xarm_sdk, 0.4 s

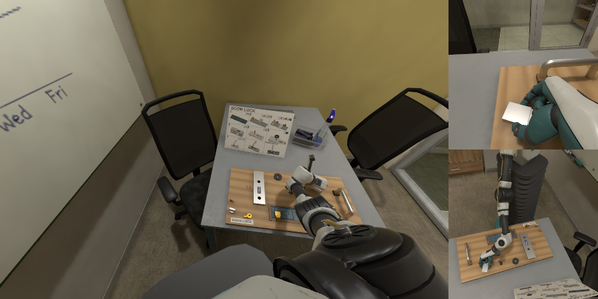R 318 -713 34, 36 -46 -81, -78 -62 0, 16, tips 15 26 124, 15 70 125, 6 43 67, -10 40 59, -21 40 54. Base. Head -23 46. Camera 66 -37 803, 65 -27 -72, -38 -92 0
arm.set_servo_cartesian([318.2, -713.0, 34.4, 179.9, -35.9, -51.4])
arm.set_gripper_position(144)
arm.move_thumb(14.5, 25.6, 124.1)
arm.move_index(15.1, 70.4, 125.1)
arm.move_middle(6.2, 43.2, 66.6)
arm.move_ring(-9.9, 40.1, 58.7)
arm.move_little(-21.4, 39.8, 53.6)
base.move(0.0, 0.0, 0.0)
head.move(-22.6, 45.5)

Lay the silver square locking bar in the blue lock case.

arm.set_servo_cartesian([310.5, -700.5, 68.2, 180.1, -36.3, -50.6])
arm.set_gripper_position(12)
arm.move_thumb(17.0, 50.2, 116.1)
arm.move_index(18.6, 45.4, 117.2)
arm.move_middle(6.2, 43.2, 63.6)
arm.move_ring(-10.0, 41.0, 57.2)
arm.move_little(-21.4, 40.8, 51.6)
base.move(0.0, 0.1, 0.0)
